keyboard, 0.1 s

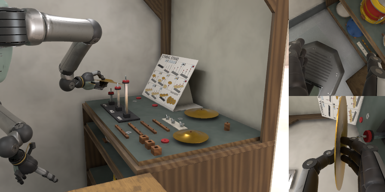R -229 273 1503, 62 5 78, -2 100 -6, 0, tips 0 -1 140, 23 15 146, 0 14 146, -23 14 147. L -444 604 1042, 20 83 52, 96 -6 -27, 126, tips 0 76 145, 23 -74 147, 0 -74 147, -23 -74 147. Base. Camera 1254, 0 24 97, 100 1 0

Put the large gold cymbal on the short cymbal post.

-
